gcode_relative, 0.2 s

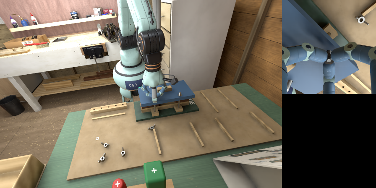R 456 70 130, 0 0 -100, 31 -95 0, 8, tips 0 -12 130, 11 6 130, -11 6 131. Base. Camera 918 -15 522, -79 4 -61, 14 98 -11

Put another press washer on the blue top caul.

G91 G1 X0.3 Y0.2 Z-0.5 A0.0 B0.0 C0.0 S0.0
